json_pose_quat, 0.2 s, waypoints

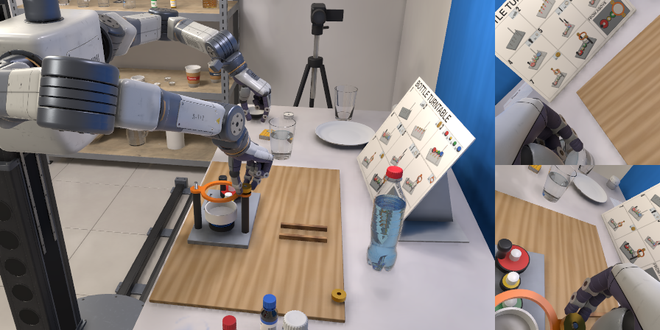R 493 -70 143, -5 2 -100, 50 87 -1, 19, tips 16 29 124, 24 63 125, 6 65 125, -10 43 56, -22 42 51. L 470 309 153, 0 0 -100, -99 14 0, 14, tips 15 -26 124, 15 -68 126, 6 -43 74, -9 -40 66, -21 -39 59. Camera 632 -1004 689, -13 88 -46, 99 14 0
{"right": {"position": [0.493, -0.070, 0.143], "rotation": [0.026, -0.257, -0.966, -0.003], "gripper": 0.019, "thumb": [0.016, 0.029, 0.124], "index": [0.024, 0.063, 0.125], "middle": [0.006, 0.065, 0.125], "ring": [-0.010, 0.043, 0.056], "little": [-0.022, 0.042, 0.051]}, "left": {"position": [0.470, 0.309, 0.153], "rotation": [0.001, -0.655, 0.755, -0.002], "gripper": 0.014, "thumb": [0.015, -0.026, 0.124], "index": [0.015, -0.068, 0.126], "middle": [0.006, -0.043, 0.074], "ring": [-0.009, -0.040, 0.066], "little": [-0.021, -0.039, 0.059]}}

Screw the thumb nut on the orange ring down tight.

{"right": {"rotation": [0.025, -0.382, -0.924, -0.006], "gripper": 0.005, "thumb": [0.018, 0.052, 0.116], "index": [0.022, 0.050, 0.121], "middle": [0.006, 0.051, 0.120], "little": [-0.021, 0.041, 0.052]}, "left": {"position": [0.470, 0.308, 0.153], "thumb": [0.015, -0.027, 0.124], "index": [0.015, -0.067, 0.125], "middle": [0.006, -0.043, 0.073], "ring": [-0.010, -0.040, 0.066]}}
